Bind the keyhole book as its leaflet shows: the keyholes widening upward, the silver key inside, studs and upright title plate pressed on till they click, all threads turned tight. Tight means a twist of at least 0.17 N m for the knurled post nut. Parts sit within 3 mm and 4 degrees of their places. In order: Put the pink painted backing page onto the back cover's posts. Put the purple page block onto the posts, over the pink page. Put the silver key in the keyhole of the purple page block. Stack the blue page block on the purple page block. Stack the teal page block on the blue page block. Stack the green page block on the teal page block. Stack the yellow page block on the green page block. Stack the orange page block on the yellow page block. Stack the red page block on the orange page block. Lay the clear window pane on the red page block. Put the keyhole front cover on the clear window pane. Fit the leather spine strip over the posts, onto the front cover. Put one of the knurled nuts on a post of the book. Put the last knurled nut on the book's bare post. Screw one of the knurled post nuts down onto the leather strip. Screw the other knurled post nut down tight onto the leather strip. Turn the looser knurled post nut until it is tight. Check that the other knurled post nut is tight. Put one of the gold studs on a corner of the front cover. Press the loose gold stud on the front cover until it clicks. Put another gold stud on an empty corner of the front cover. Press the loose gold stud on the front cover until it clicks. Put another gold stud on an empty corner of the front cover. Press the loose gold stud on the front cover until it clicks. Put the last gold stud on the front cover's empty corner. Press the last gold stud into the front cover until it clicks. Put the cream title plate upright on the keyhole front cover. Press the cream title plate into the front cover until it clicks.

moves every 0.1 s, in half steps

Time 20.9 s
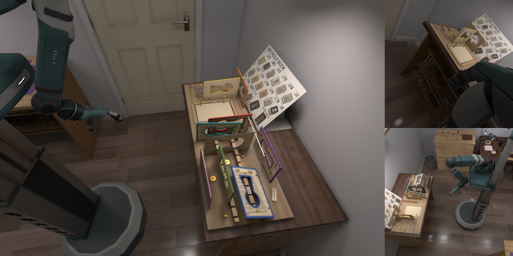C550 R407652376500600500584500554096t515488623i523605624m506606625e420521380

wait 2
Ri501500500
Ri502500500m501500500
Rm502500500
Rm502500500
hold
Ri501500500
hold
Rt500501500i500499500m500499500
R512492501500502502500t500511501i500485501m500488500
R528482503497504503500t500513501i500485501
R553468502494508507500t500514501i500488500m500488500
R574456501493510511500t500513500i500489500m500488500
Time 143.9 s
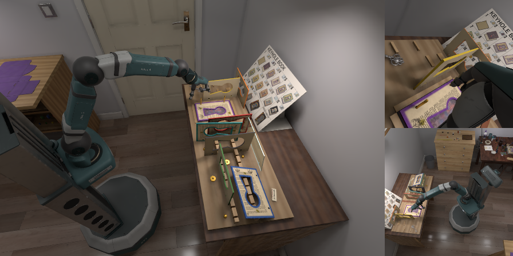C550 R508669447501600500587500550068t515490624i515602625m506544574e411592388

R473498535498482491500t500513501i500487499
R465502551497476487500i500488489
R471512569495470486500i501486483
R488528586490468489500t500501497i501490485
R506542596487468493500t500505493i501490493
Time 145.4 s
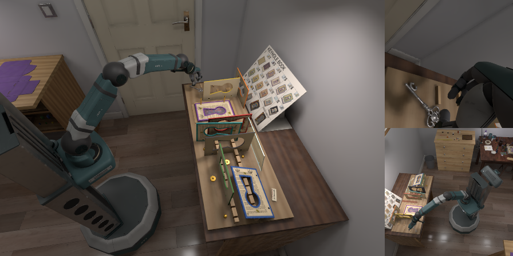C550 R506685491521597488549500587012t517526607i518564608m506543574e422612412

Rt501503498i501497498m500500499
Rt501502500i500501500m500501500
R498508500i500501500m500501500
R498524500502502500500m500500501
R498540500501504502500
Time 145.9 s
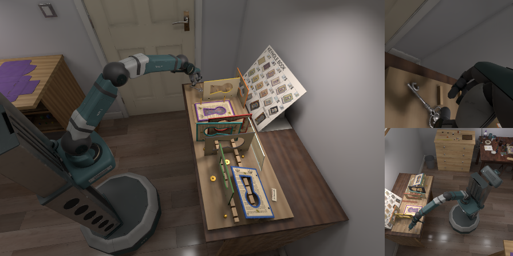C550 R506687491521597488549500587010t518529607i518564607m506544574e422613412

R500546500501504502500
R498544500
R498532500
R500522502
R500518500
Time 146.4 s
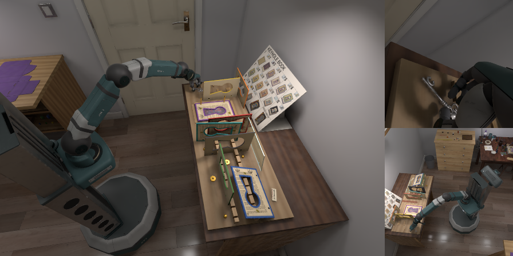C550 R506697491519597489550500586010t518529607i518564607m506544575e424616413

R500514500
hold
hold
Rt500505500i500496501
hold
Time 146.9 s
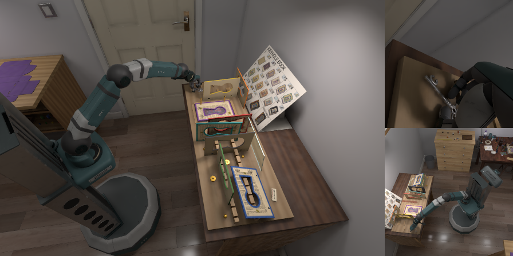C550 R506698491519597489551500586007t518531607i518563608m506544575e424616414

Ri501495501
Rt500502500i501495500
Ri501495500
Rt500502500i500495500
Rt500502500i500495500
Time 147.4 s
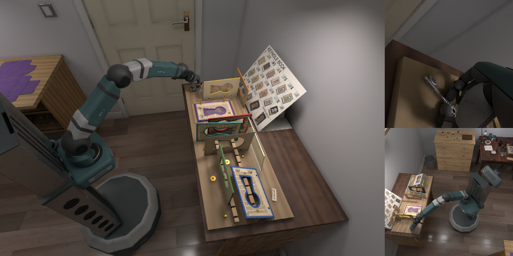C550 R506698492519598489551500586000t518535607i519557608m506544575e424616414

Rt500503500i500497500
Rt500500499i500498499m500500499
Rt500503497i501496497m500500497
Rt501505496i502494496
Ri501494497m500500497
Rt501506497i501493497m500500497
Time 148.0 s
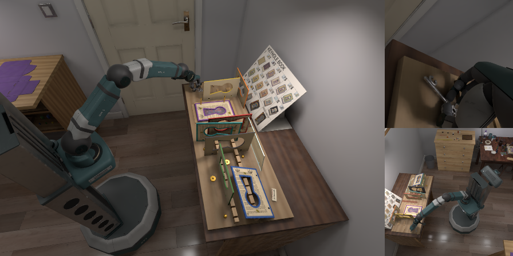C550 R506698491519598489551500586000t518536605i519556607m506544572e424616414

Rm500500497
Rm500500497
Rm500500497
R500496498
R500488498m500500497
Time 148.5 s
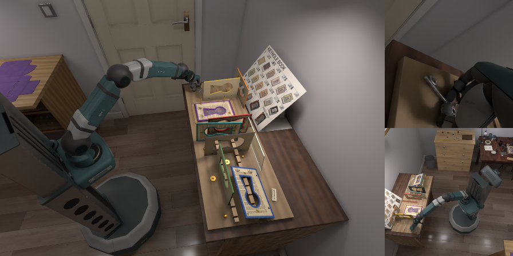C550 R505698491519598489551500586000t518536606i519555607m507544567e424616414

R500480500t500505498i501495498m500500497
R500478500t500503499i500497499m500500497
R500470500t500502499m500501499
R500462500
R500458500m500501501
